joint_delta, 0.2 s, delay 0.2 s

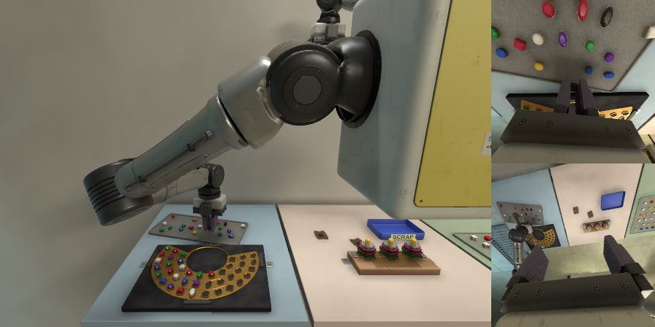R joints 124 4 -99 67 124 -97 63, 526 46 569, 0 0 -100, 0 -100 0, 94. L joints 14 58 -33 103 56 -83 16, 413 413 51, 1 0 -100, -22 -98 -1, 13. Torso joints 420. Camera -340 317 456, 97 -2 -25, -2 -100 1

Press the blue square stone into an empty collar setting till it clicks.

L350597530685487549651487
